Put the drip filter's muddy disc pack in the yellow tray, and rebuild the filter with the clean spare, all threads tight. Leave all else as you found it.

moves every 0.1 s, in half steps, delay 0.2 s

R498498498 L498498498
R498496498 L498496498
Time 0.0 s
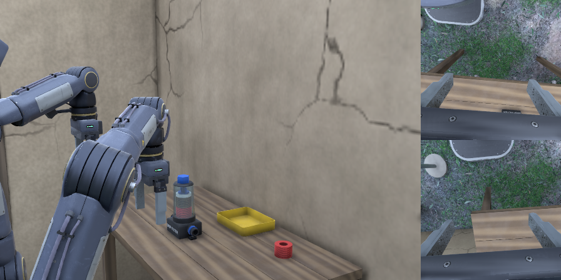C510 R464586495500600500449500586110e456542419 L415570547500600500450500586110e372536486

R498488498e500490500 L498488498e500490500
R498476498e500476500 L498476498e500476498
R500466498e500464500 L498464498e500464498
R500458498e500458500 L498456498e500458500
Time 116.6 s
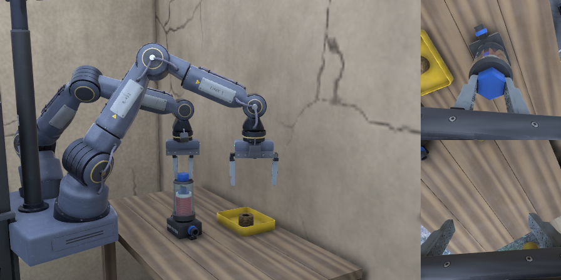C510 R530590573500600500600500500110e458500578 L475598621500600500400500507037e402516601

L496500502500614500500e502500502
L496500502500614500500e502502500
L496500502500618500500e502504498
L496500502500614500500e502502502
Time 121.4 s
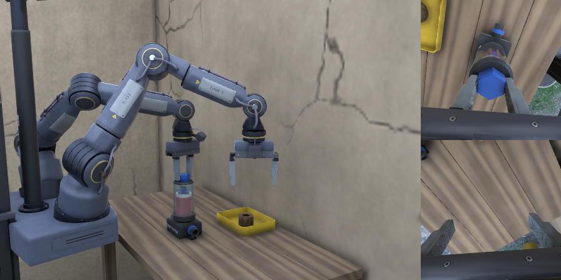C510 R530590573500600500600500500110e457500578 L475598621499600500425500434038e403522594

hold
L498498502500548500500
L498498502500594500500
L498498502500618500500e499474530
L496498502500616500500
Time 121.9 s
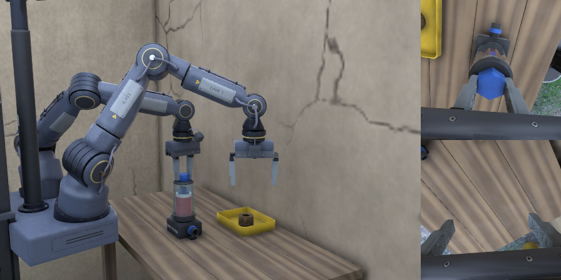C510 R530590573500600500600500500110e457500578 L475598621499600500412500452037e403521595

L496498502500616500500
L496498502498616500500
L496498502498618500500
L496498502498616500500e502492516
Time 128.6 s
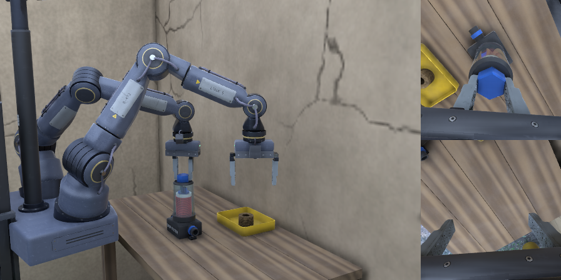C510 R530590574500600500600500500110e458500578 L475599621499600501403499525037e403517600

L496498500498622500500e501498508
L494498499498620500500e502502500
L494498501498620500500e502500502
L494498501498618500500e504500504
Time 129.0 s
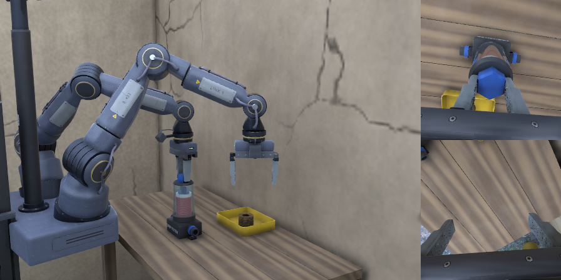C510 R530590573500600500600500500110e458500578 L475599621500600501446499584037e402515603

L494498501498618502500e504502502
L494498501500620502500e504502504
L494498503500620502500e503500506
L494498503500618502500e504504500
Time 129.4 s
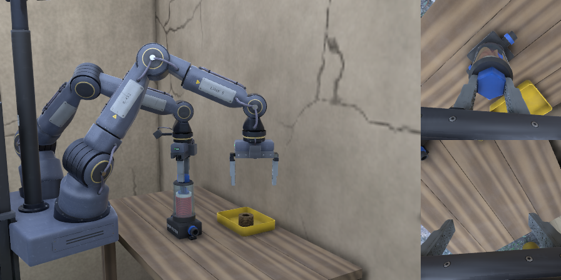C510 R530590573500600500600500500110e457500578 L475599621501600500538499592037e402515603

L496498504500620502500e504504498
L496498504500620502500e506504503
L496498504500620502500e504504502
L496498504500620502500e504506500
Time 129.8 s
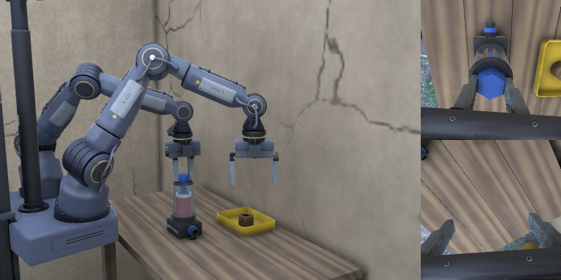C510 R530590573500600500600500500110e457500578 L475599620501600500595499531037e402514603

L496498504502618502500
L498498504502614500516e504494517
L498498504502574500500
hold
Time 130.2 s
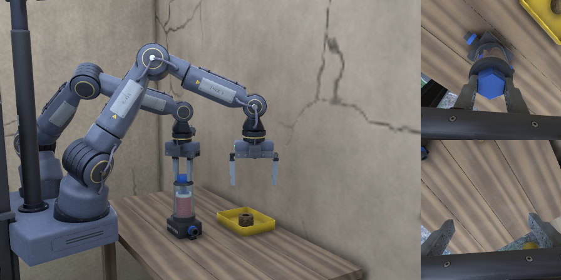C510 R530590573500600500600500500110e458500578 L475599620500600500586499449037e402514604

hold
hold
hold
L496498500500500500500
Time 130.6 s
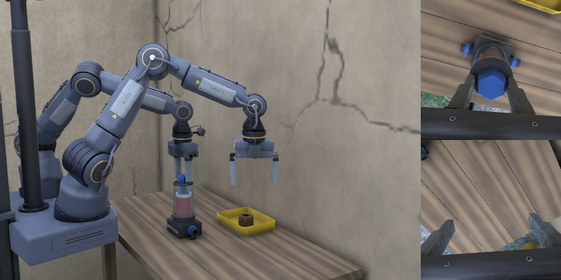C510 R530590574500600500600500500110e458500578 L475599621500600500565499424047e402513606

hold
hold
L496500502500452500500
L498500502500402500500
L498500500500380500500
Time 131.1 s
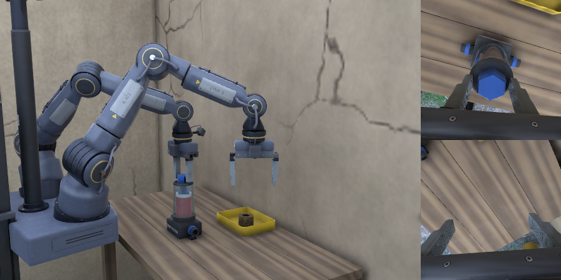C510 R530590574500600500600500500110e458500578 L475599621500600500567500426053e402513606

L498498498500376500500
L496498500500378500500
L496498500500378500500
L496498502500376500500
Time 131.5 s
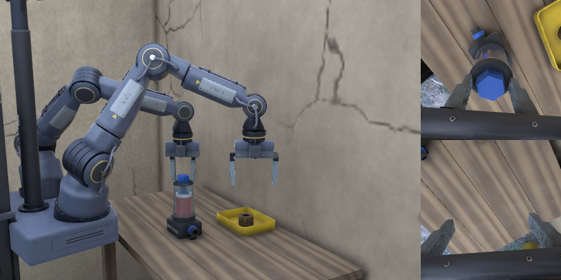C510 R530590573500600500600500500110e458500578 L475599621500600500600500491053e403517600

L498498500500378500500e504518484
L498498500500380500500e503510492
L498498500500378500500e502502500
L496500500500378500500e502498504
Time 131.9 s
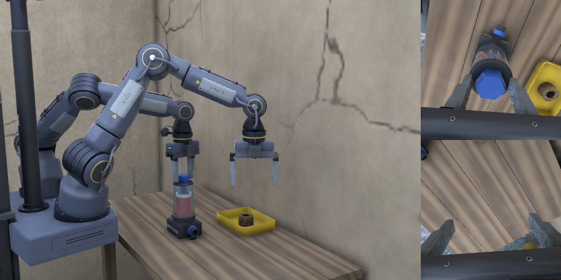C510 R530590573500600500600500500110e458500578 L475599621500600500564500577053e403522594

L498498502500378500500e502500504
L498498502500376500500e502500504
L498498500500378500500e502504498
L496498500500376500500e500502500
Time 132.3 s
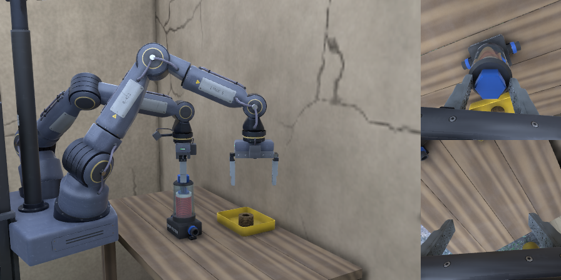C510 R530590573500600500600500500110e458500578 L475599621500600500482500598053e403522594

L496500500500378500500e500504498
L498498500500380500500e502502500
L498498500500378500500e502496504
L496498500500376500500e500500502
